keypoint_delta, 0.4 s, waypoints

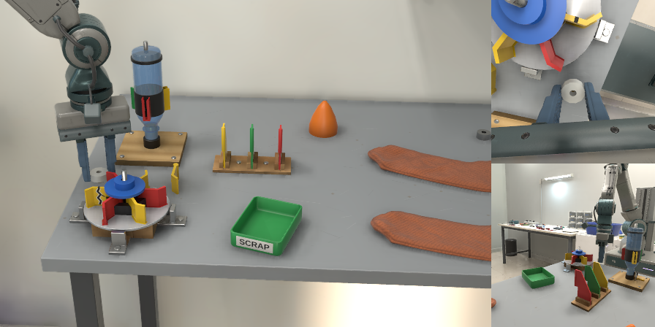R -238 637 1098, 1 100 -1, -95 0 -30, 29. Camera 678, 0 49 87, 100 0 0

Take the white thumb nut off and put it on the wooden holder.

R499525502490501494508501504
